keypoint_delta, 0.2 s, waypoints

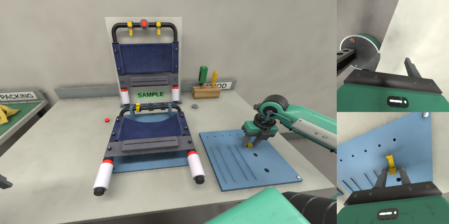R 372 474 368, 0 100 0, 100 0 -5, 36. L -481 416 129, 0 100 0, -36 0 93, 72. Base. Head -22 38. Camera 1310, 0 62 79, 100 0 0

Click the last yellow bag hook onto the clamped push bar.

R500503500504500499495500500 L500500499500499501501500501 B500500500
